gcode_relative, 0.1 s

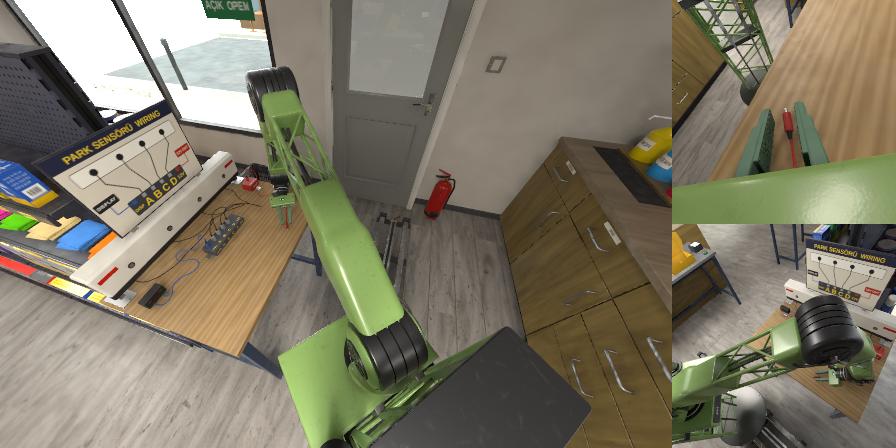R 698 11 875, -81 26 -53, 31 95 0, 27. Base. Camera 7 155 1652, 56 -33 -76, -51 -86 0

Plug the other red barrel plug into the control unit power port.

G91 G1 X0.3 Y0.2 Z-4.7 A0.0 B-0.2 C-0.3 S26.7
